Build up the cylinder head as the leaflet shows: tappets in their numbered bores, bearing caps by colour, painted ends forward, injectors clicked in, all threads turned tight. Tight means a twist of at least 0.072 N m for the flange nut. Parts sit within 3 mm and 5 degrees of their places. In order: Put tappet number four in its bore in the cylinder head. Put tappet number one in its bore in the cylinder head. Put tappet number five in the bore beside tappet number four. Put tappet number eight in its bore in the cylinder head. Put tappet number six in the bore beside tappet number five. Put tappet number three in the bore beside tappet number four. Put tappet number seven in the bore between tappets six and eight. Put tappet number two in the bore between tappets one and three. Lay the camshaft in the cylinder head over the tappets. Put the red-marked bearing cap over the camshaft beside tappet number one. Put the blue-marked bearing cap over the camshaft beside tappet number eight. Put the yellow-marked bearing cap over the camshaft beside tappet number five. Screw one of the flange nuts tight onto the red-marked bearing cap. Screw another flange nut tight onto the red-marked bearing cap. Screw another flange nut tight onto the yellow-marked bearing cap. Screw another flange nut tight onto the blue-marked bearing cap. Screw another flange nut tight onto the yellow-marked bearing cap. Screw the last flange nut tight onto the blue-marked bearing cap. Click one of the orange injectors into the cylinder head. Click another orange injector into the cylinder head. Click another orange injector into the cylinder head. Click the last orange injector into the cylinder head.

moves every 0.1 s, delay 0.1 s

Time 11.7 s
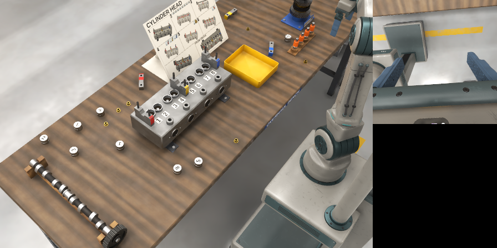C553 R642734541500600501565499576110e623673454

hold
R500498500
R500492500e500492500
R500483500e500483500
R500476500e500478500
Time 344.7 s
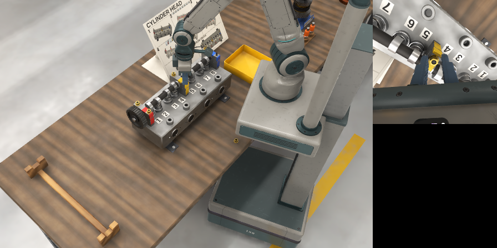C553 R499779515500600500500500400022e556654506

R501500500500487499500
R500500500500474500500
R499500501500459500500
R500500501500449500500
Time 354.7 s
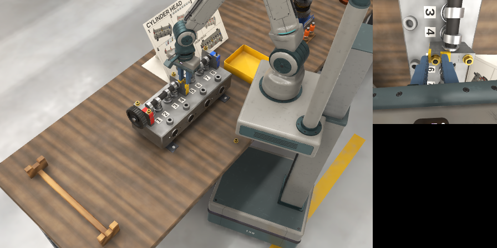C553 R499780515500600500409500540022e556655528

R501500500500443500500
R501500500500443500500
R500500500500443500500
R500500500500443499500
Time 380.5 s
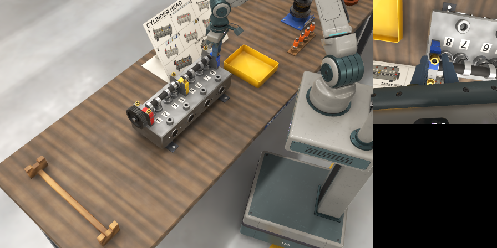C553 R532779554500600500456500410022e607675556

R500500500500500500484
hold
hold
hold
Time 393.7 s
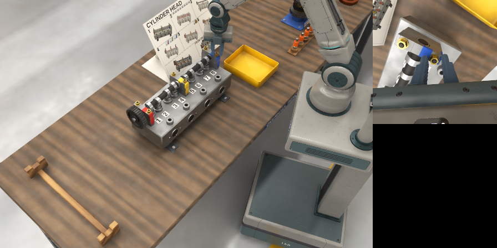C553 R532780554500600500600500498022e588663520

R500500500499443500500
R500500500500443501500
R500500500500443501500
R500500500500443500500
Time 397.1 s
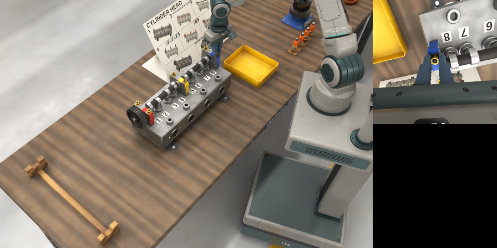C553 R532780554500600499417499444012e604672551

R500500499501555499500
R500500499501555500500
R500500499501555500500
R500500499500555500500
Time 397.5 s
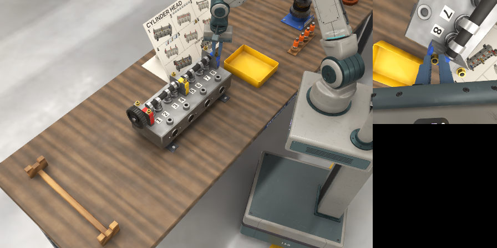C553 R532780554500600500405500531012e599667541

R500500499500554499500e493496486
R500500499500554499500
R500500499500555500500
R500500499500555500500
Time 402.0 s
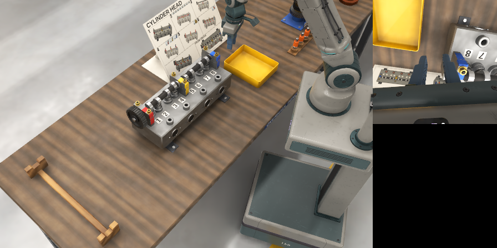C553 R552777565500600500460500409026e587661509

R547511526500487500500
R547511526500487500500
R547511526500487500503
R546512526500487500500
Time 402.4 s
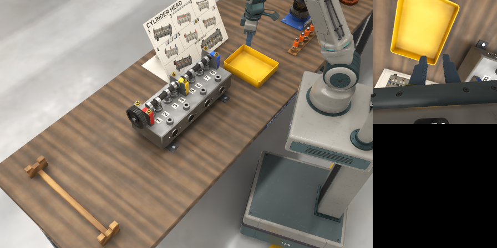C553 R572781575500600500478500403026e593660519

R547512526500488500500
R547512526500488500500
R546512526500487500500
R546513525500487500500
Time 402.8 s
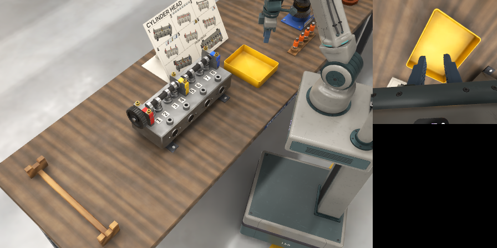C553 R592787586500600500495500400029e599662531

R546513526500487500500
R546513526500487500500
R546514526500487500500
R545514525500486500500
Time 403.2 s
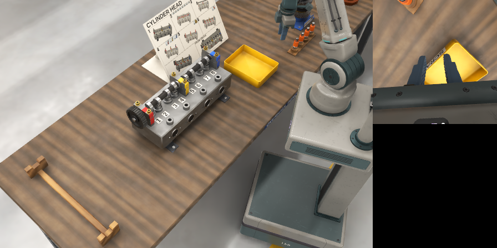C553 R609792596500600500512500401029e605664541

R543514524500486500500
R536513520500487500500
R526513514501489500500
R513511507501493500500
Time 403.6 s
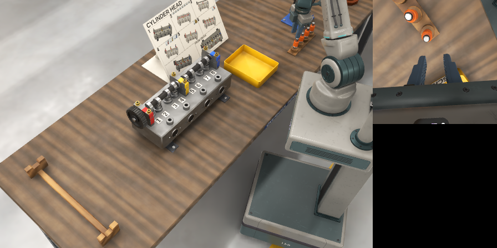C553 R627797605500600499531499405029e614670552

R505509503
R500505500
R499502500500500500500
hold
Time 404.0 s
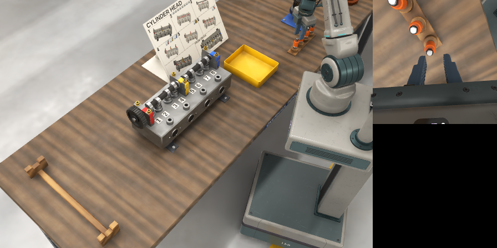C553 R631801607500600500537500407029e617672556

hold
R500496500
R501493501
R501491504
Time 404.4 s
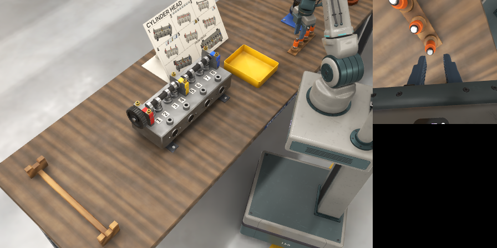C553 R631800607500600500537500407029e617672555

R501493506
R500499507
R500505505
R500507502
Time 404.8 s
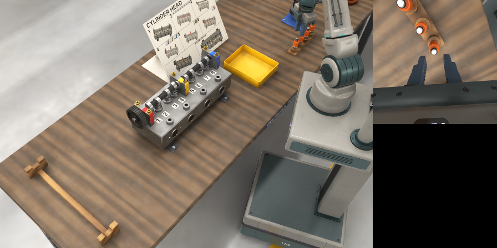C553 R631799610500600500538500407029e617672555

R500506501
R500504500
hold
hold
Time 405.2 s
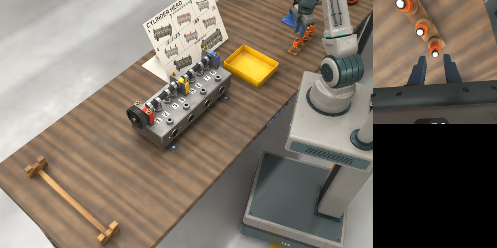C553 R631801610500600500537500407029e617673557

hold
R500505499
R500511499
R500517499
R500518500
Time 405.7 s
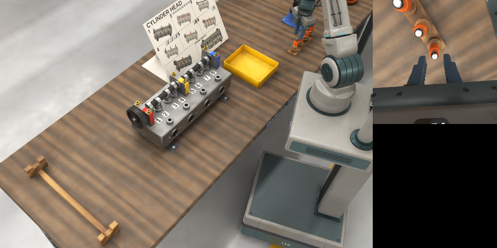C553 R631804610500600500538500407029e617674559

R500514500
R500509500
R500504500
hold
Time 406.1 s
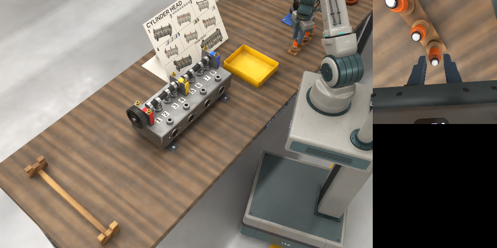C553 R631810610500600500537500407029e617678562

hold
R500500500500500500477
hold
hold
hold
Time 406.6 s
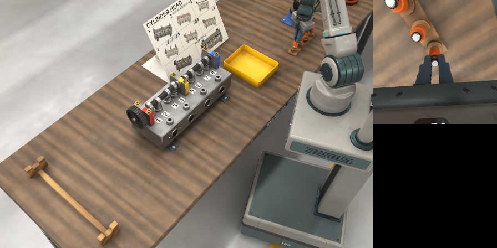C553 R631810610500600500537500407011e617678562

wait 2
R500492500
R499484499
R495476496
R489472491
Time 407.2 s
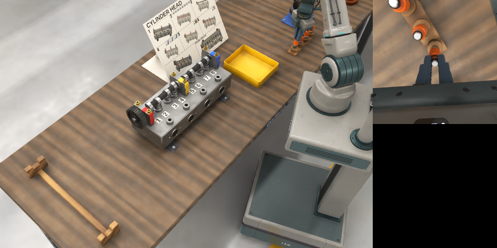C553 R631805610500600500537500407011e616675559

R477474481e492479473
R465480472
R458484467
R457486466
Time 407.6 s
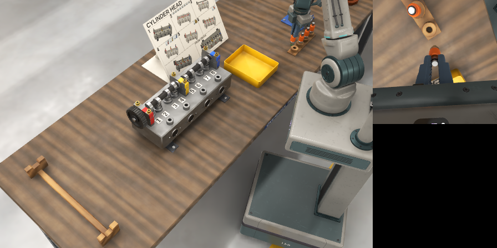C553 R619796601500600500537500407011e611666546

R458486466
R458487467
R457487467
R458488467
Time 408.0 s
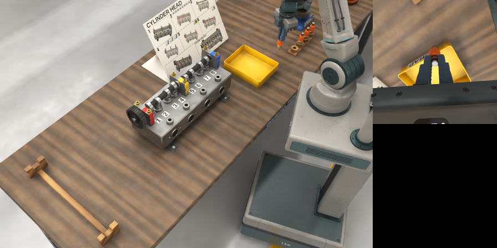C553 R601790587500600500537500407011e604660532

R458487466
R457487467
R457488467
R458489467
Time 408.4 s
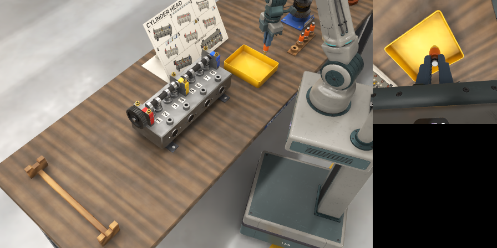C553 R585785575500600500537500407011e601657523

R458489467500500500500
R457488466
R457489466
R457489467
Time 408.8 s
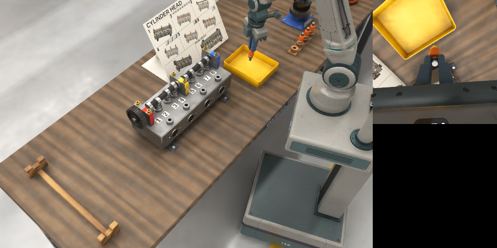C553 R567780561500600500537500407011e598656512

R457489467500500500500
R457490467
R457491467
R459493468
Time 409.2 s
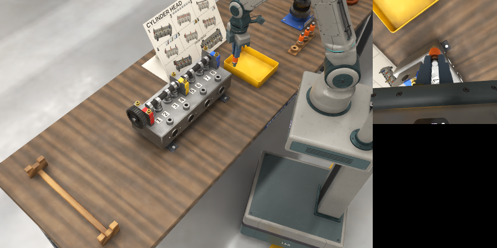C553 R546775545500600500537500407011e593656502

R468497475
R478501483
R489506492
R496509497
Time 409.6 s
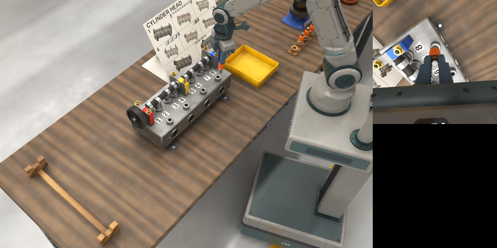C553 R533775535500600500537500407011e589659499

R500506500
hold
hold
hold
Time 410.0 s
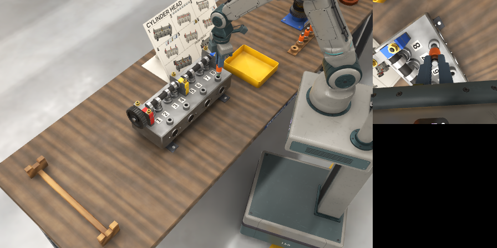C553 R533777535500600500537500407011e588659499

hold
R499501501
R499503501
R499504501
R500505501
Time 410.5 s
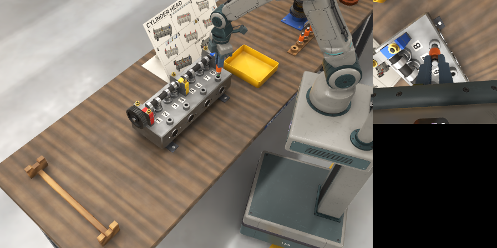C553 R533778535500600500537500407011e587660500

R500505500
R500506500
R500506500
R500506500
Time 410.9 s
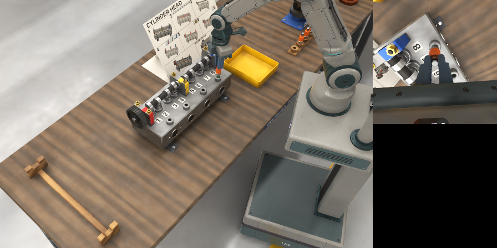C553 R533780536500600500537500407011e586660500

R500506500
R500506500
R501505500
R501505500
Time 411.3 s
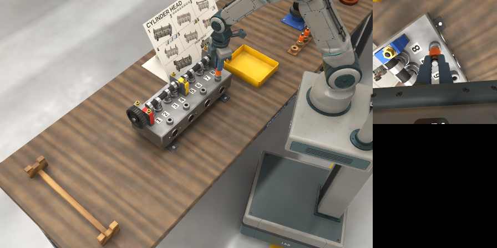C553 R533783535500600500537500407011e584661500

R500507500
R500509500
R500511500
R501513500
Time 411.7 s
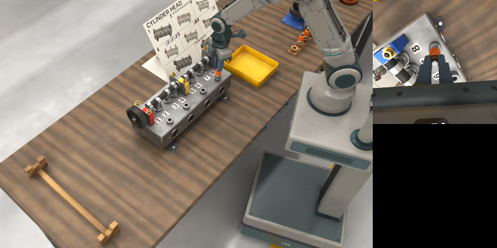C553 R533783535499600500537500407011e583662501

R500500500
hold
hold
R499499501
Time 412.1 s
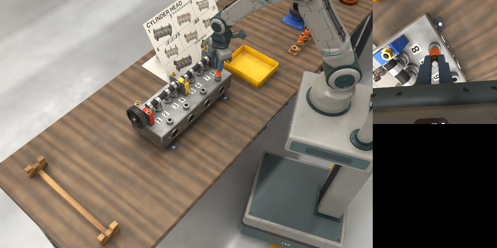C553 R533783535500600500537500407011e584662500

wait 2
R500498501500500500500
hold
R500497501
hold
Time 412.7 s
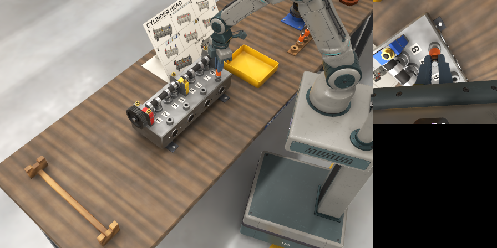C553 R533783535500600500537500407011e584662500

hold
R500500500
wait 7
R500500500500500500512
hold
hold
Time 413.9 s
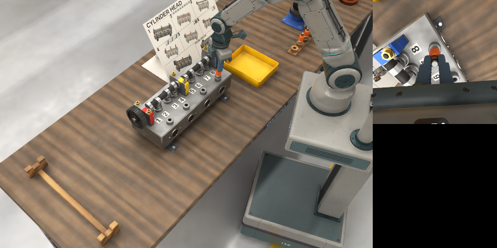C553 R533783535500600500537500407023e584662500

hold
R500498500
R500491500
R501483502
R506479505500499500500
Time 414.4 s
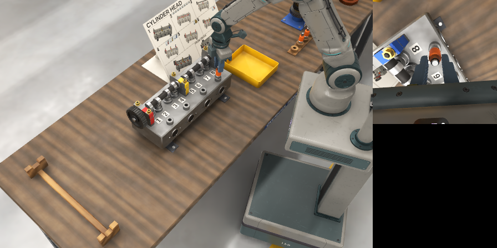C553 R533782535500600500537500407023e584661500

R514481511500498500500
R527490521500497500500
R537500529500497500503
R542506533500497500500
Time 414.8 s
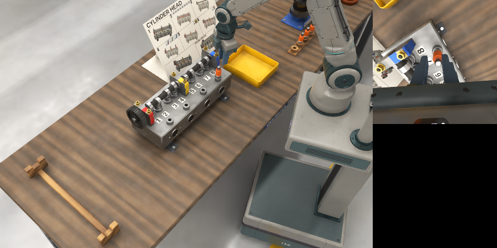C553 R541775542500600500540500409025e593656503

R543508534500497500500
R543508534500497500500
R542508533500497499500
R542508533
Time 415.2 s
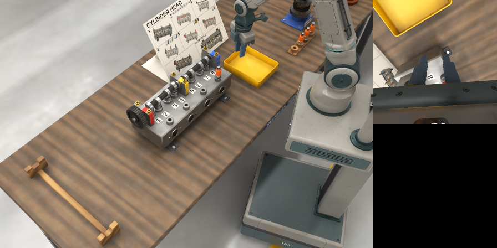C553 R559778556499600500544500410026e598655510

R542509532500498500503
R541509533500497500500
R542510533500497500500
R541510533500497500500
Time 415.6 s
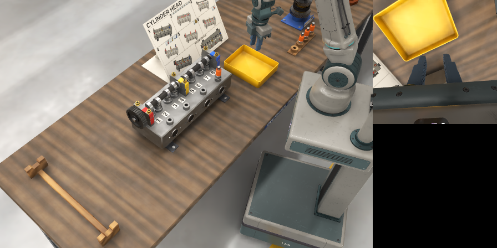C553 R577782570500600500548500412029e601656519

R542510533
R542509533500498500500
R542510533500497500500
R541510533500497500500
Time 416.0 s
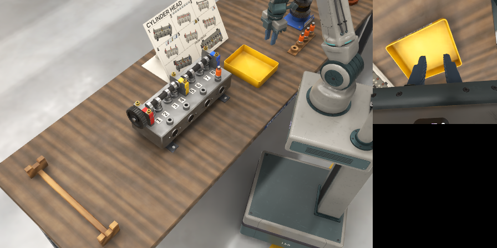C553 R595786583500600500551500414029e605659531

R541510533500497500500
R541510533
R542511533500498500500
R542511533500497500500
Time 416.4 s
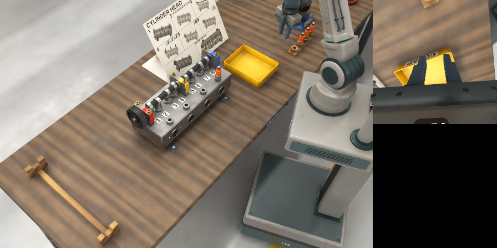C553 R611790596500600500554500416029e609663540

R541512533501497500500
R540512532501497500500
R539512530500497500500
R532511525500497500500
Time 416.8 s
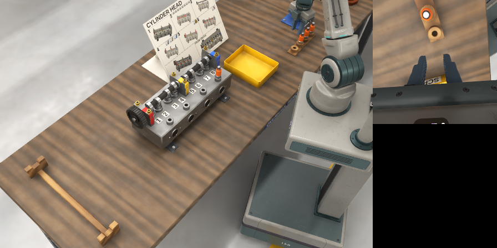C553 R628795609500600500557500418029e616670553

R522511518
R510510509
R503508502501499499500
R500505500
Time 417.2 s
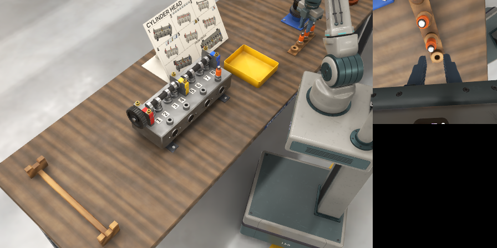C553 R639800617500600499560500420029e622676561

R500501499500500500500
R500500500
Re504499500
hold
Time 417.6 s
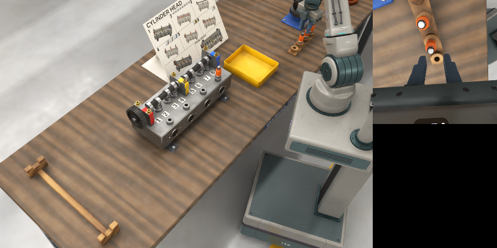C553 R639801617500600500560500420029e622676562

hold
R500495500
R500491502
R501493505
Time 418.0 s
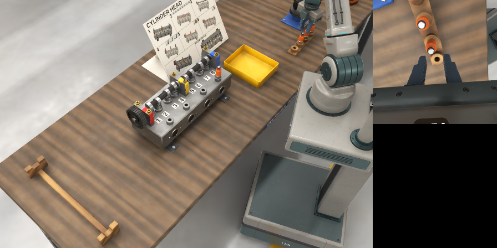C553 R639800617500600500560500420029e622675561

R501499507
R501505505
R500508502
hold
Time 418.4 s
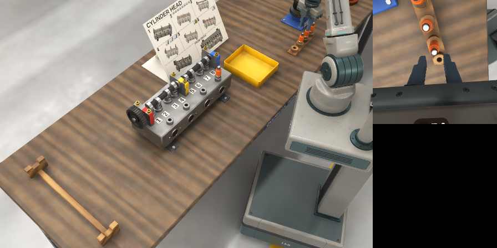C553 R639800619500600500560500420029e622677562

hold
R500500500
hold
R500501500
R500506500
R500511500
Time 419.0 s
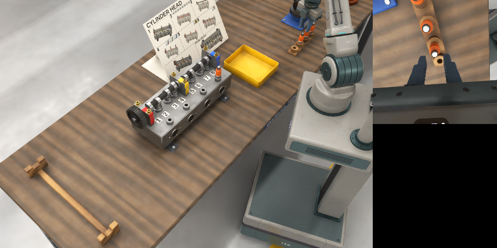C553 R639801619500600500560500420029e623678563

R500517501
R500518501
R500515500
R500509499
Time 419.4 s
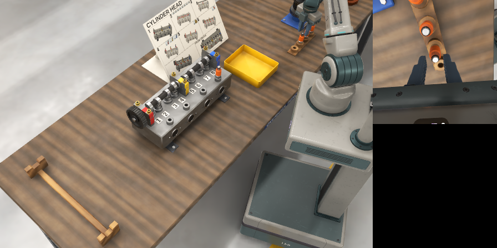C553 R639807620500600500560500420029e623681566

R500504499
hold
hold
R499500500500500500478
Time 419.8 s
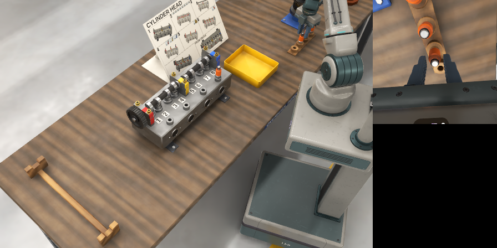C553 R639810619500600500560500420029e623682567

hold
hold
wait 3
R500493500
R500485499
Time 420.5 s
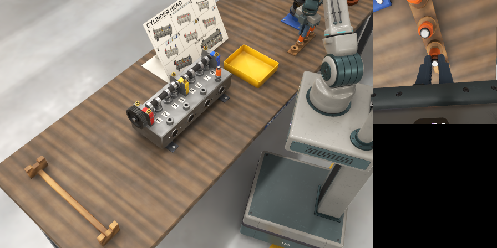C553 R639810619500600500560500420011e623682567

R497475495
R493470489
R484472477
R475478465
